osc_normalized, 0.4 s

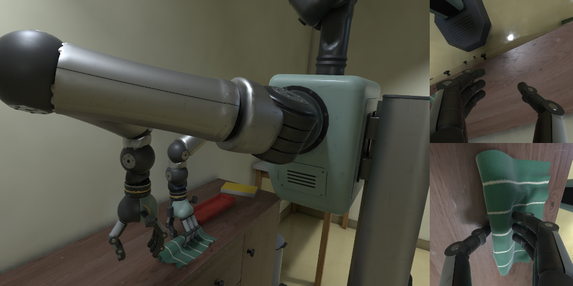R 478 -2 822, -12 -1 -99, -99 -7 13, 36, tips 0 -27 145, 23 27 147, 0 26 147, -23 27 147. L 379 273 954, 0 0 -100, 45 89 0, 57, tips 0 38 145, 23 -37 146, 0 -37 147, -23 -37 147. Base. Camera -110 682 1359, 55 -81 -21, -82 -57 5

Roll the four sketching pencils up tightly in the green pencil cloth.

[-0.011, 0.002, 0.008, 0.008, -0.143, -0.007, 0.34, 0.000, -0.019, 0.007, 0.000, 0.020, 0.006, 0.000, 0.014, 0.000, 0.000, 0.015, 0.000, 0.000, 0.000, 0.000, 0.000, 0.000, 0.000, 0.08, 0.000, 0.000, 0.000, 0.000, 0.000, 0.000, 0.000, 0.000, 0.000, 0.000, 0.000, 0.000, 0.000, 0.000, 0.000]
